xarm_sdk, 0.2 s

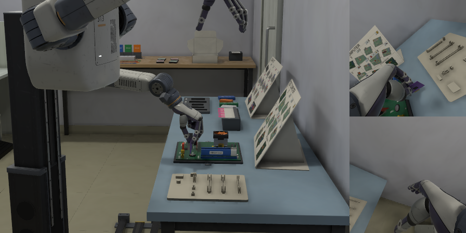R 451 17 1336, 0 0 -100, 100 0 0, 96, tips 15 -12 123, 21 106 124, 4 106 125, -13 107 122, -28 104 102. L 272 390 913, 1 0 -100, -98 -21 -1, 0, tips 15 -41 124, 24 -52 125, 6 -53 125, -10 -42 57, -22 -41 52. Base. Camera 749 -1410 1431, -28 93 -23, 96 29 0
right.set_servo_cartesian([451.1, 17.4, 1336.0, -180.0, 0.0, 90.0])
right.set_gripper_position(850)
right.move_thumb(14.9, -12.0, 123.1)
right.move_index(21.1, 105.6, 124.2)
right.move_middle(3.9, 106.3, 125.3)
right.move_ring(-12.6, 106.7, 121.6)
right.move_little(-28.1, 104.4, 102.2)
left.set_servo_cartesian([272.3, 389.8, 913.4, -179.3, -0.3, -77.6])
left.set_gripper_position(0)
left.move_thumb(14.7, -40.7, 123.7)
left.move_index(23.9, -52.1, 125.4)
left.move_middle(6.1, -52.8, 124.7)
left.move_ring(-10.2, -41.8, 56.7)
left.move_little(-21.7, -41.4, 51.5)
base.move(0.0, 0.0, 0.0)

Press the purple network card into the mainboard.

right.set_servo_cartesian([451.1, 17.1, 1336.1, -180.0, 0.0, 90.0])
left.set_servo_cartesian([251.7, 445.5, 914.4, -179.7, 0.3, -77.1])
left.move_thumb(16.6, -55.2, 117.5)
left.move_index(21.4, -42.9, 121.6)
left.move_middle(5.3, -46.9, 122.0)
left.move_ring(-10.6, -42.1, 56.5)
left.move_little(-21.1, -40.7, 52.0)
base.move(0.0, 0.1, 0.0)
